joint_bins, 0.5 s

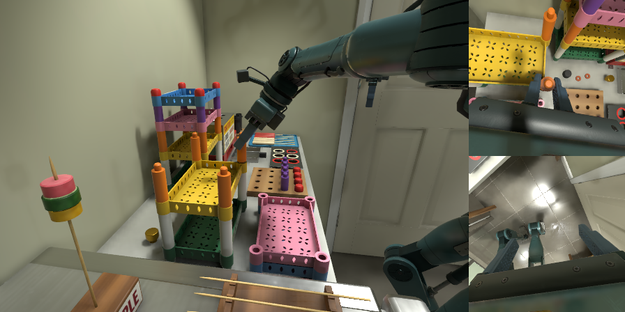R joints 111 72 -95 125 -76 98 -126, 347 -288 233, 0 0 -100, 0 -100 0, 110. L joints 102 46 -104 96 -115 67 67, 606 247 196, 57 10 -82, 18 -98 0, 21. Torso joints 340. Base. Camera 348 751 379, 45 -82 -36, -88 -48 -2

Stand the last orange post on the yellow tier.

128 128 128 128 128 128 128 255 126 128 128 127 128 126 128 84 128 128 128 128
